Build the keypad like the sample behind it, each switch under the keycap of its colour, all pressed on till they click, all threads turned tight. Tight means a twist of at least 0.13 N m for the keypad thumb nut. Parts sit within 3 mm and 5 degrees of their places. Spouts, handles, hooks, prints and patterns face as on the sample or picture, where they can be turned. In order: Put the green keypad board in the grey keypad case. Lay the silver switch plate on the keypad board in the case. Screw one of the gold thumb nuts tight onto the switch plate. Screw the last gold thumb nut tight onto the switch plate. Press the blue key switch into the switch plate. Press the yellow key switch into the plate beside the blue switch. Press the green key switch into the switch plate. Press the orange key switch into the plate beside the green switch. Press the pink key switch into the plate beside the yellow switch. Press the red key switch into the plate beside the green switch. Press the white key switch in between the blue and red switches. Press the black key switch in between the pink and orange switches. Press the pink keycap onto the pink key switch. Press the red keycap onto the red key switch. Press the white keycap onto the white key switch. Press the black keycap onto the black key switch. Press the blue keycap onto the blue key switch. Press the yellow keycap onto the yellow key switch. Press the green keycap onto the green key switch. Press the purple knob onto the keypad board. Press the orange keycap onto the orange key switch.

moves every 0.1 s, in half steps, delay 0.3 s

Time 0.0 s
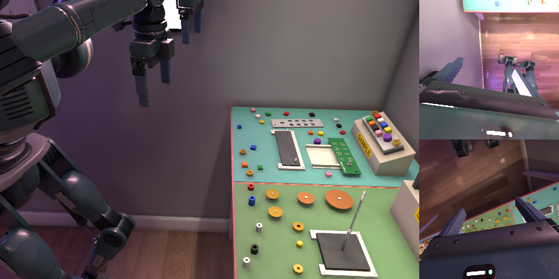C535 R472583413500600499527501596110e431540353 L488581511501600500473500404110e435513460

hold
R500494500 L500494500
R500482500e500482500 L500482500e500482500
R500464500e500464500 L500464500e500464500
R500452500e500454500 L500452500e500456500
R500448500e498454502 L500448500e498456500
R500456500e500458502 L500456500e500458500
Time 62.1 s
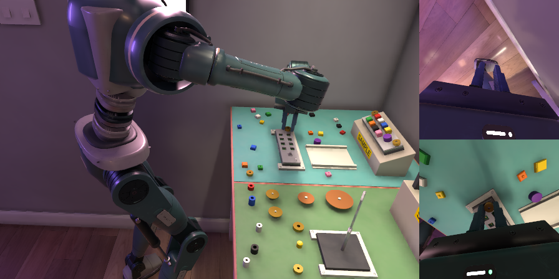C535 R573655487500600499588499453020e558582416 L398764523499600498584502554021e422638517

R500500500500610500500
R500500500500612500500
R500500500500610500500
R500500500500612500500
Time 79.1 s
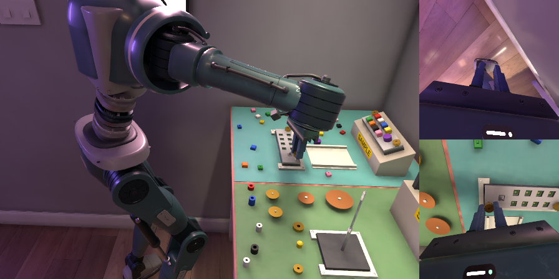C535 R571651445500600499478501598020e551570378 L398764523499600498584502554021e421638517

R500510500
R500510500
R502510500
R502508500
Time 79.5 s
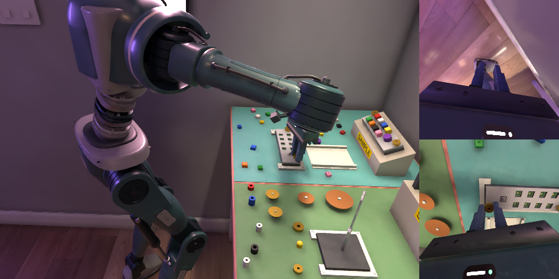C535 R571653444500600499478501598020e551570378 L398764523499600498584502554021e421638517

hold
hold
R500504500500546500500
R500506500500592500500e502500504
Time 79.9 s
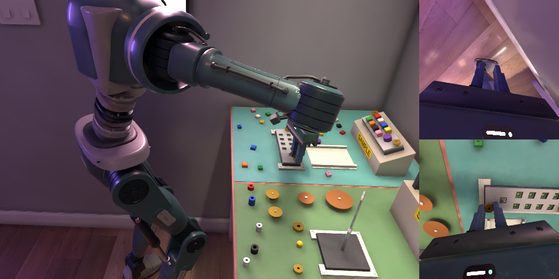C535 R571654444500600499478501598020e551571378 L398764523499600498584502554021e421638517

R500506500500610500500
R500506500500612502500
R500506500500610502500
R500506500500612500500
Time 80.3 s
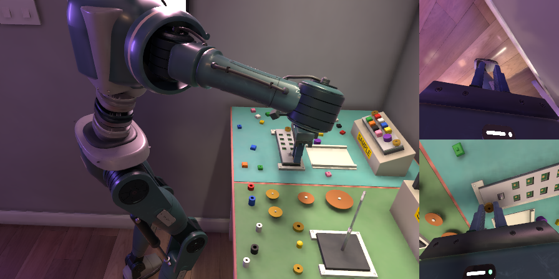C535 R571654444500600499521501598020e551571378 L398764523499600498584502554021e422638517

R500506500500612500500
R500506500500610502500e500502500
R500506500500610502500
R500506500500610500500
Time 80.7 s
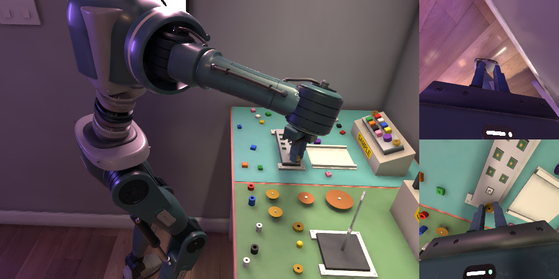C535 R571654444500600499586500551020e550572378 L398764523499600498584502554021e422638517

R500506500500612500500
R500506500500610502500
R500506500500612502500
R500506500500612500500e500500500
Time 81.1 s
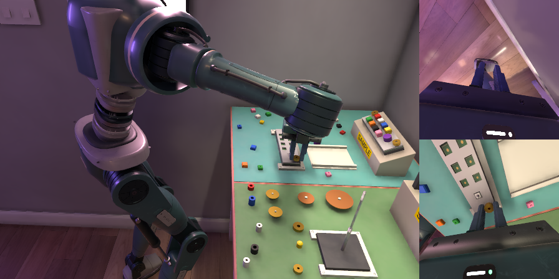C535 R571654444500600500596500471020e550573377 L398764523499600498584502554021e422638517

R500506500500610500500
R500506500500610502500
R500506500500612502500
R500506500500612500500
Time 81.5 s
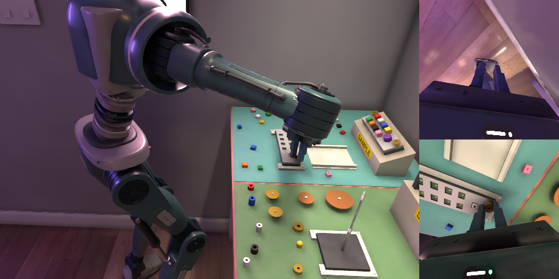C535 R571654444501600499544499410020e550574377 L398764523499600498584502554021e422638517

R500506500500612500500
R500506500500610500500e500502500
R500506500500610500500
R500506500500612500500
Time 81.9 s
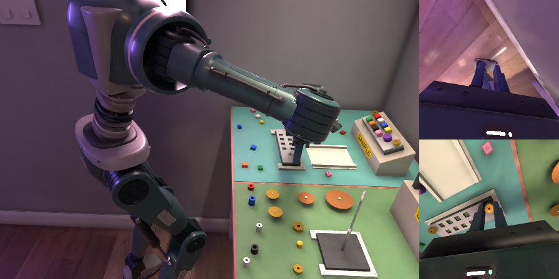C535 R571654444500600499464499407020e549575377 L398764523499600498584502554021e422638517

R500506500500612500500
R500506500500604500510
R500506500500566500507
R500504500
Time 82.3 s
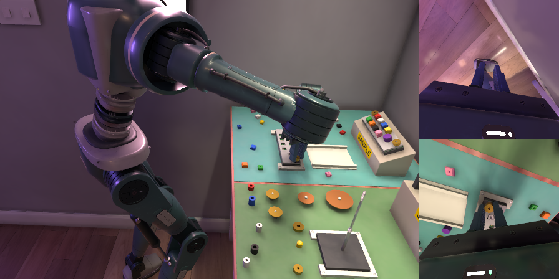C535 R571654444500600499407500463020e549576377 L398764523499600498584502554021e422638517

hold
R500498500500492500500
R500500500500454500500
R500500500500412500500e504490504
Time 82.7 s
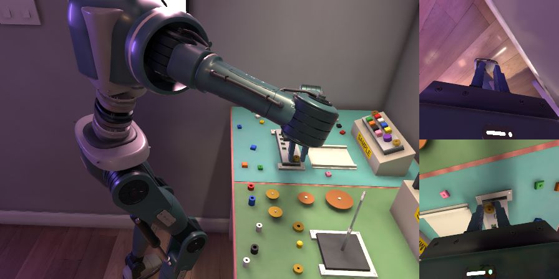C535 R571655444500600499400500501027e549577377 L398764523499600498584502554021e422638517

R500500500500394500500
R500500500500390500500
R500500500500390500500
R500500500500390500500
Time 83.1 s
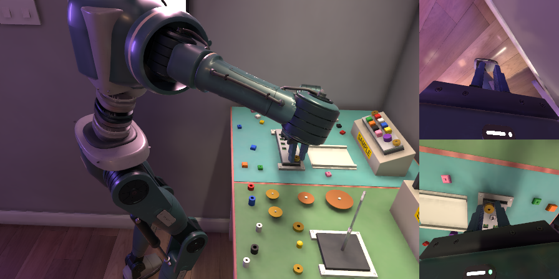C535 R571655444500600499409500458027e549577377 L398764523499600498584502554021e422638517

R500500500500390500500
R500500500500388500500e504490504
R500498500500390500500
R500498500500390500500
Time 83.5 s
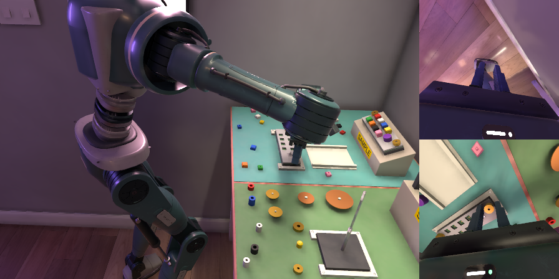C535 R571655444500600499469499405027e549576377 L398764523499600498584502554021e422638517

R500500500500390500500
R500500500500388500500
R500500500500390500500
R500500500500390502500e502494502
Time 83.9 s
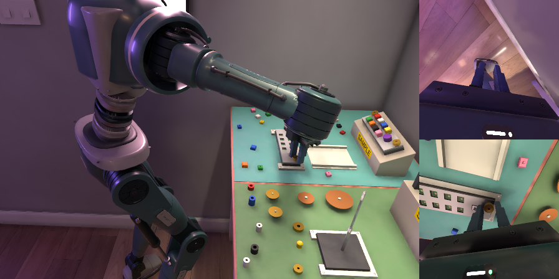C535 R571655444500600499549499413027e550574377 L398764523499600498584502554021e422638517

R500500500500390502500
R500500502502388500500
R500500500502390500500e502494502
R500500498500390500500
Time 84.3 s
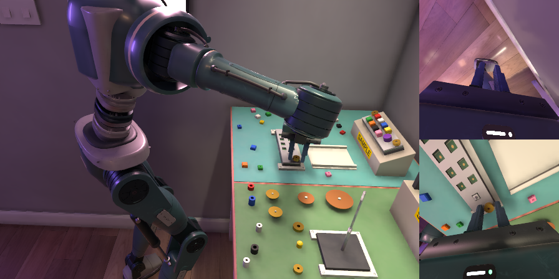C535 R571655444500600499598500478027e550573377 L398764523499600498584502554021e422638517

R500500500500390500500
R500500500500390500500
R500500500500388500500e504492506
R500500500500390500500
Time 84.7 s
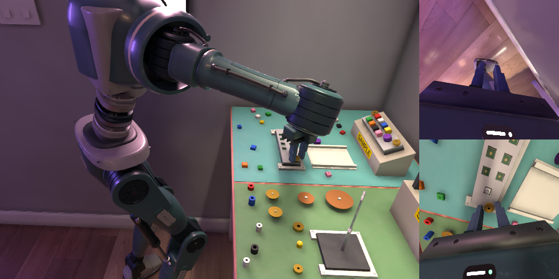C535 R571655444500600499582501557027e550572378 L398764523499600498584502554021e422638517

R500500502500388500500
R500500500500390500500
R500500500500388500500
R500500500500388500500
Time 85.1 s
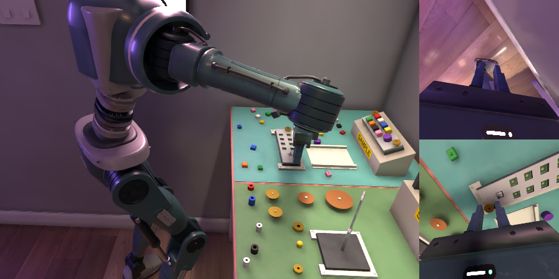C535 R571655444500600499513501599027e551571378 L398764523499600498584502554021e422638517

R500500500500388500500e502490500
R500498500500398500500
R500498500500436500500
R500500500500476500500
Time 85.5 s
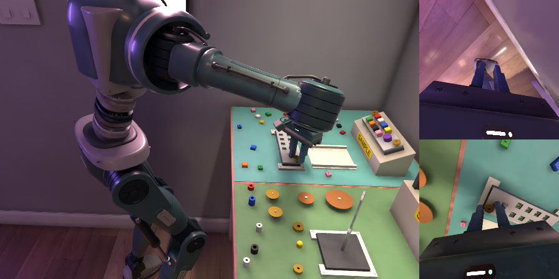C535 R571655444500600499435501576027e551571378 L398764523499600498584502554021e422638517

hold
R500502500500500500483
hold
R500500500
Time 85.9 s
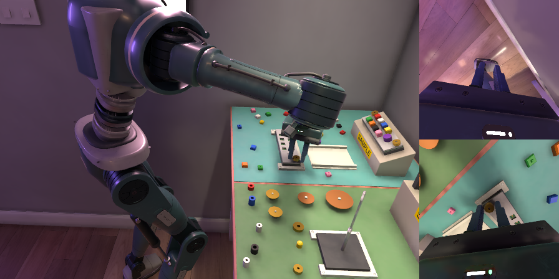C535 R571655444500600499411501545027e551570379 L398764523499600498584502554021e422638517

hold
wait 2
R500500500500548500500
R500500500500594500500
R500500500500610500500
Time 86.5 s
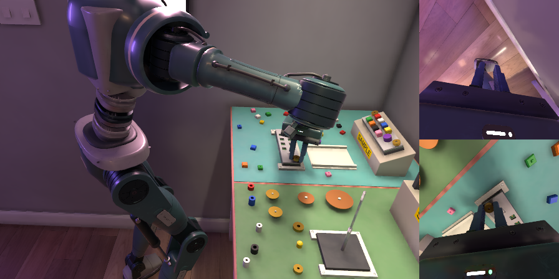C535 R571655444500600499411501545020e551570379 L398764523499600498584502554021e422638517

R500500500500608500500e500500500
R500500500500610500500
R500500500500610500500
R500500500500612500500
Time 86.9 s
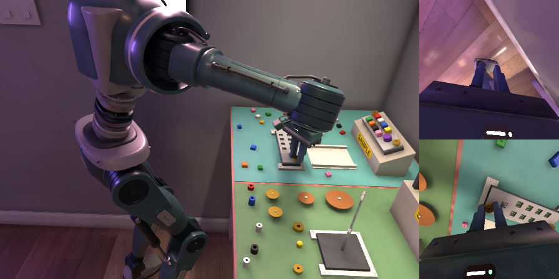C535 R571655444500600499457501590020e551571378 L398764523499600498584502554021e422638517

R500500500500612500500
R500500500500610500500e500500500
R500500500500610500500
R500500500500612500500
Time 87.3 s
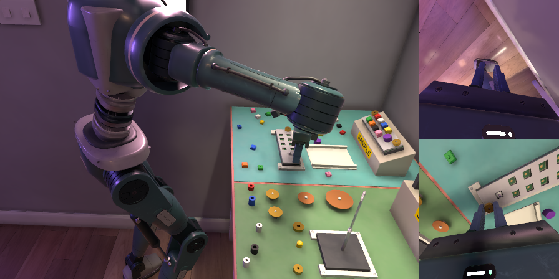C535 R571655444500600499538501593020e551571378 L398764523499600498584502554021e422638517

R500500500500610500500
R500500500500610500500
R500500500500610500500
R500500500500610500500e500500500
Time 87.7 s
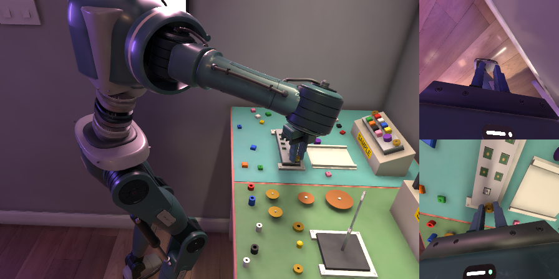C535 R571655444500600499594500534020e551572378 L398764523499600498584502554021e422638517

R500500500500610500500
R500500500500612500500
R500500500500610500500
R500500500500610500500
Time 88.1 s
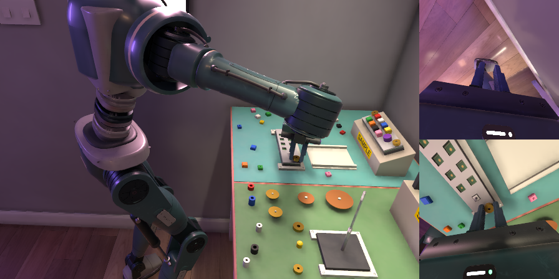C535 R571655444500600499589499454020e550573377 L398764523499600498584502554021e422638517

R500500500500612500500e500498498
R500500500500612500500
R500500500500612500500
R500500500500612500500
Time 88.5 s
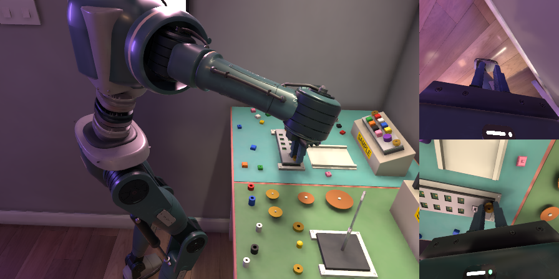C535 R571655444500600499527499404020e550575377 L398764523499600498584502554021e422638517

R500500500500610500500
R500500500500610500500
R500500500500610500500
R500500500500608500500e500500500
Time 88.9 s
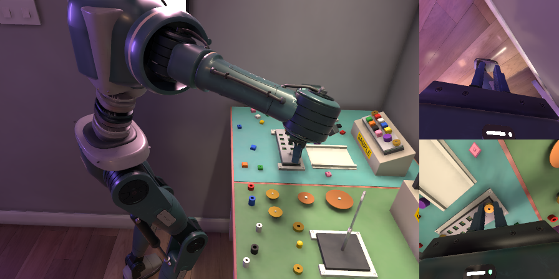C535 R571655444500600499446499416020e550575377 L398764523499600498584502554021e422638517

R500500500500602500510
R500500500500564500507
R500500500500524500500
hold
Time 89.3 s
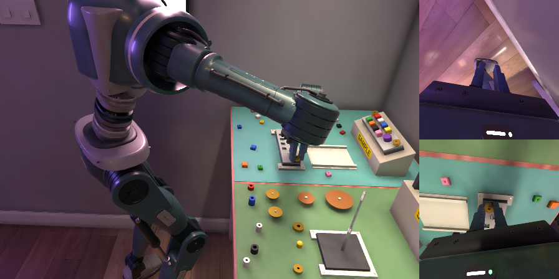C535 R571655444500600499402500482021e549577377 L398764523499600498584502554021e422638517

R500500500500492500500
R500500500500454500500
R500500500500412500500
R500500500500394500500
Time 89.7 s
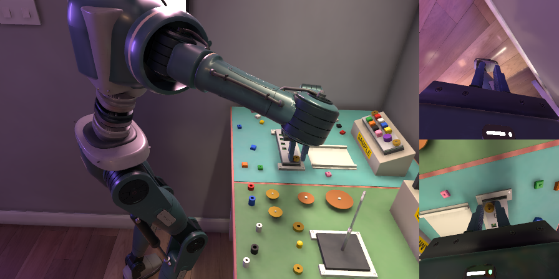C535 R571655444500600499400500501027e549577377 L398764523499600498584502554021e422638517

R500500500500390500500e504488502
R500500500500390500500
R500500500500390500500
R498500500500390500500
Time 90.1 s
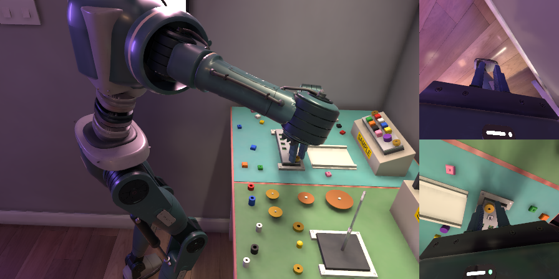C535 R571655444500600499419499441027e549577377 L398764523499600498584502554021e422638517

R500500500500390500500
R500500500500388500500
R500500500502390500500
R500498500502390500500e502492502
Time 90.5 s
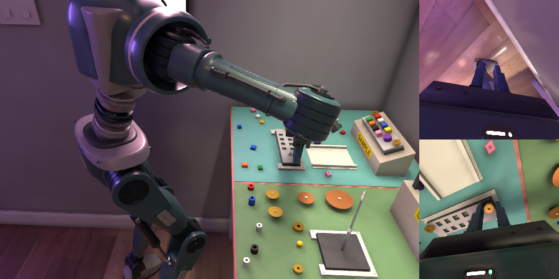C535 R571655444500600499489499401027e550575377 L398764523499600498584502554021e422638517

R500498500500390500500
R500500500500388500500
R500502500500388500500
R502500500500390500500
